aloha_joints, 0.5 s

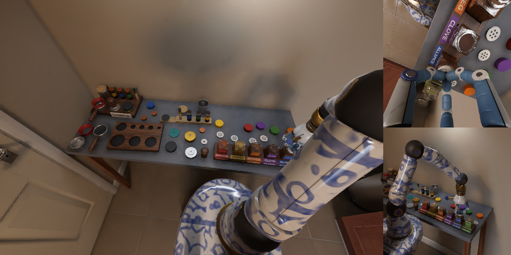R joints 30 18 -8 117 4 46 -40, 377 -237 925, 1 0 -100, 100 -1 1, 2, tips 0 -12 133, 7 3 133, -7 3 133. Torso joints 505. Base. Camera 12 160 1519, 58 7 -81, 11 -99 0
[0.517, 0.307, -0.144, 2.036, 0.062, 0.795, -0.693, 0.01, 0.000, -0.012, 0.133, 0.007, 0.003, 0.133, -0.007, 0.003, 0.133, 0.505, 0.000, 0.000, 0.000]

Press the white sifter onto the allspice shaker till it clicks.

[0.522, 0.351, -0.141, 2.039, 0.071, 0.752, -0.700, 0.00, 0.000, -0.006, 0.132, 0.003, 0.002, 0.132, -0.003, 0.002, 0.132, 0.503, 0.000, 0.000, 0.000]
